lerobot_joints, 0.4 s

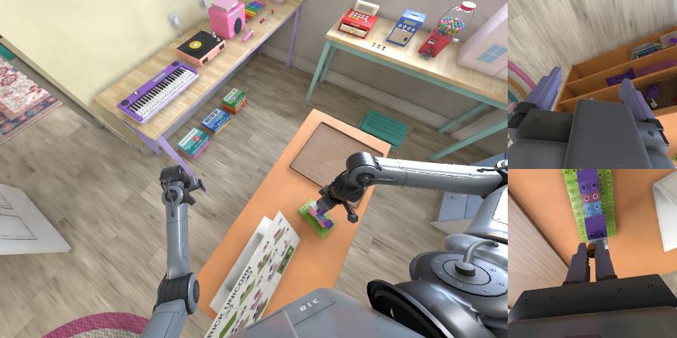R joints 33 80 -65 134 -72 -28 121, 245 -344 918, 0 0 -100, -27 96 0, 14. L joints 18 -3 -11 79 3 -98 9, 529 155 850, 0 0 -100, 0 -100 0, 94. Torso joints 591. Base. Camera 215 -23 1621, 37 -16 -92, -39 -92 0
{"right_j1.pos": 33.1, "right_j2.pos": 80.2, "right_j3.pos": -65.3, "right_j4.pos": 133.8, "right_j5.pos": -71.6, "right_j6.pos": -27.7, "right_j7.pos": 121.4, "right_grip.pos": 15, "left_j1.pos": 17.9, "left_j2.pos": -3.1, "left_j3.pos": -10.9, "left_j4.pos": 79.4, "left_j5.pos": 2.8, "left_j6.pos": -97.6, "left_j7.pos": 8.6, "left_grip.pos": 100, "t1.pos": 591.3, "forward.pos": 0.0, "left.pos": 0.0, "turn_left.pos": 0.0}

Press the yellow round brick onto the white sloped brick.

{"right_j1.pos": 32.8, "right_j2.pos": 79.5, "right_j3.pos": -65.6, "right_j4.pos": 133.4, "right_j5.pos": -71.3, "right_j6.pos": -28.2, "right_j7.pos": 121.3, "right_grip.pos": 0, "left_j1.pos": 17.9, "left_j2.pos": -3.2, "left_j3.pos": -10.8, "left_j4.pos": 79.4, "left_j5.pos": 2.7, "left_j6.pos": -97.5, "left_j7.pos": 8.5, "left_grip.pos": 100, "t1.pos": 591.3, "forward.pos": 0.0, "left.pos": 0.0, "turn_left.pos": 0.0}
